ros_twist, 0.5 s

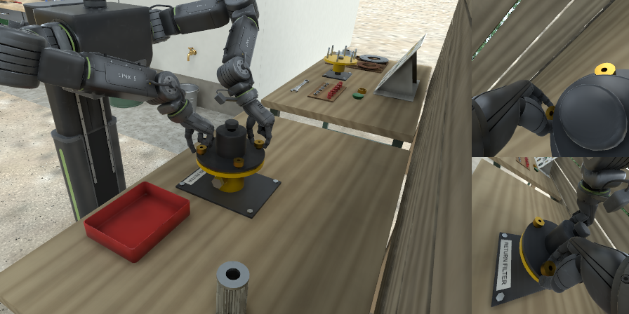R 448 -55 134, -2 -2 -100, 66 75 -2, 14, tips 13 22 104, 13 60 105, 6 38 53, -8 35 48, -18 35 43. L 565 60 137, -1 0 -100, -100 -1 1, 14, tips 12 -21 104, 12 -59 105, 6 -37 53, -8 -35 47, -18 -36 42. Base. Camera 906 -682 572, -42 75 -51, 86 51 4

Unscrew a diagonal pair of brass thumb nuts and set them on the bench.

right_twist: {linear: {x: 0.001, y: 0.001, z: 0.003}, angular: {x: 0.01, y: -0.01, z: -1.66}}
right_gripper: {position: 0.019}
right_thumb: {thumb_x: 0.000, thumb_y: -0.006, thumb_z: 0.000}
right_index: {index_x: 0.000, index_y: 0.002, index_z: 0.000}
right_middle: {middle_x: 0.000, middle_y: -0.001, middle_z: 0.009}
right_ring: {ring_x: 0.000, ring_y: -0.002, ring_z: 0.006}
right_little: {little_x: -0.001, little_y: -0.004, little_z: 0.007}
left_twist: {linear: {x: 0.000, y: 0.000, z: 0.001}, angular: {x: 0.00, y: 0.00, z: -1.66}}
left_gripper: {position: 0.019}
left_thumb: {thumb_x: -0.001, thumb_y: 0.008, thumb_z: 0.000}
left_index: {index_x: 0.000, index_y: -0.005, index_z: 0.000}
left_middle: {middle_x: 0.000, middle_y: 0.000, middle_z: 0.008}
left_ring: {ring_x: 0.000, ring_y: 0.002, ring_z: 0.007}
left_little: {little_x: -0.001, little_y: 0.002, little_z: 0.006}
cmd_vel: {linear: {x: 0.000, y: 0.000}, angular: {z: 0.000}}
